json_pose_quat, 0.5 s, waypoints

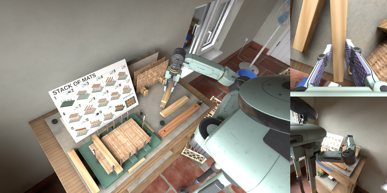R 606 -184 101, -1 0 -100, 89 46 -1, 29. Base. Camera 190 498 891, 43 -49 -76, -66 -75 11
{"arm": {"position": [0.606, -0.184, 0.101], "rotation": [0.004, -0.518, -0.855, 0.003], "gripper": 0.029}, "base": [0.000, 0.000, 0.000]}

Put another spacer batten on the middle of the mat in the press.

{"arm": {"position": [0.566, -0.017, 0.194], "rotation": [0.048, -0.344, -0.938, 0.000], "gripper": 0.000}}
